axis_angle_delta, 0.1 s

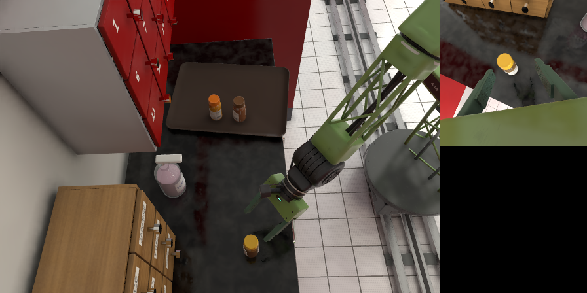R 968 233 134, 66 17 -73, 25 -97 0, 80. Camera 1078 486 1030, -8 -50 -86, -95 30 -8

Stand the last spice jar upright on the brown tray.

position: 0.6 2.1 -0.3; rotation: -0.15 0.04 0.99 1.1
